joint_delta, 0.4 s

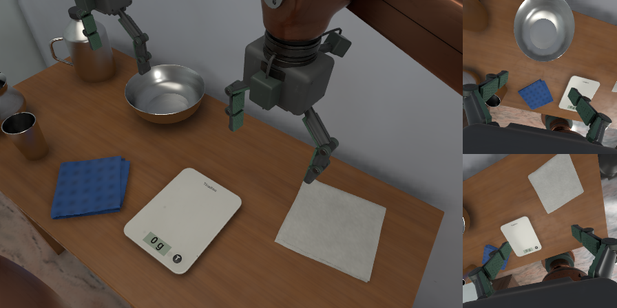R joints 113 47 -81 85 -70 91 -111, 566 -26 266, 1 2 -100, -13 -99 -2, 138. L joints 85 79 -55 102 102 -102 44, 616 381 242, 0 0 -100, 0 -100 0, 138. Torso joints 278. Camera 236 -173 664, 54 37 -75, 58 -81 3

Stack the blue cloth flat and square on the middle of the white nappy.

R516392477510496425700500 L514522512471512469462500 T498
